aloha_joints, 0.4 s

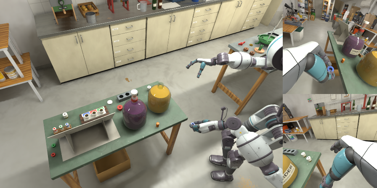R joints -21 40 18 135 15 -57 91, 481 -425 215, 53 37 -76, 58 -82 1, 119, tips 21 -14 152, 30 130 154, 6 130 155. L joints 9 39 -40 134 -16 -69 116, 499 97 166, 47 -54 -70, -75 -66 0, 10, tips 21 -37 153, 23 -80 155, 9 -54 83. Torso joints 549. Base. Camera 785 795 1185, 8 -67 -74, -99 -13 1
[0.160, 0.689, -0.692, 2.345, -0.286, -1.202, 2.016, 0.08, 0.021, -0.037, 0.153, 0.023, -0.080, 0.155, 0.009, -0.054, 0.083, -0.362, 0.693, 0.310, 2.353, 0.258, -1.003, 1.590, 1.00, 0.021, -0.014, 0.152, 0.030, 0.130, 0.154, 0.006, 0.130, 0.155, 0.549, 0.000, 0.000, 0.000]

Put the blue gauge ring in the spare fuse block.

[0.159, 0.688, -0.693, 2.346, -0.287, -1.204, 2.016, 0.00, 0.022, -0.040, 0.153, 0.023, -0.076, 0.154, 0.009, -0.055, 0.083, -0.364, 0.693, 0.311, 2.353, 0.259, -1.001, 1.590, 1.00, 0.021, -0.014, 0.152, 0.030, 0.130, 0.154, 0.006, 0.130, 0.155, 0.549, -0.006, -0.062, 0.084]
